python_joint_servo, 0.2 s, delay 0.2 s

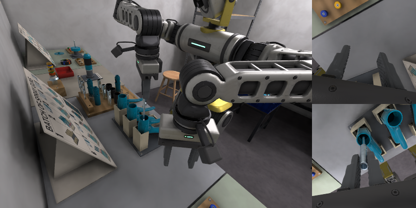R joints 108 3 -95 81 -71 89 -80, 414 61 238, -1 0 -100, -38 -92 1, 13. L joints 111 54 -112 95 -78 84 -92, 469 290 184, 0 0 -100, 76 -65 0, 48. Torso joints 417. Base. Camera 672 426 497, -54 -63 -56, -80 60 8
right.servo_j([1.882, 0.044, -1.659, 1.407, -1.238, 1.557, -1.401])
right.gripper.move(0.013)
left.servo_j([1.935, 0.940, -1.956, 1.654, -1.363, 1.469, -1.612])
left.gripper.move(0.048)
torso.move(0.417)
base.move(0.000, 0.000, 0.000)

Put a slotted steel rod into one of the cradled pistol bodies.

right.servo_j([1.802, 0.049, -1.710, 1.442, -1.302, 1.479, -1.385])
right.gripper.move(0.007)
